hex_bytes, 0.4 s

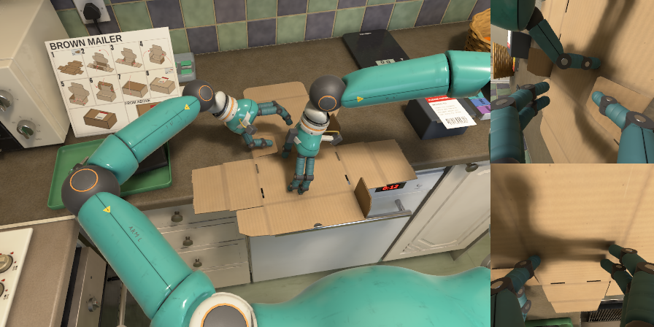R 81 651 486, -25 96 -7, 16 -2 -99, 93, tips 0 -55 145, 12 60 146, -12 50 147. L 50 619 589, 75 65 12, -58 74 -34, 61, tips 0 37 145, 12 -41 146, -12 -41 146. Base. Camera 1617, -4 79 62, 100 5 0

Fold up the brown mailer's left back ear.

80080080080080080044C8007C07F68008247F480082C7F987488E47993A8578DF791800816806800800800800800800800800800
